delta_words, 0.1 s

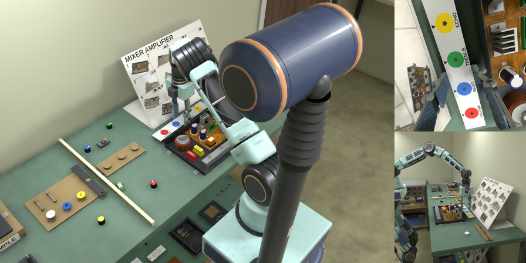R -55 1025 1181, 1 100 0, 74 0 -67, 47. Base. Camera 1904, 0 68 73, 100 -1 0

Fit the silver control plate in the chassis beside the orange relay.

R up 8 close 10 B500500500
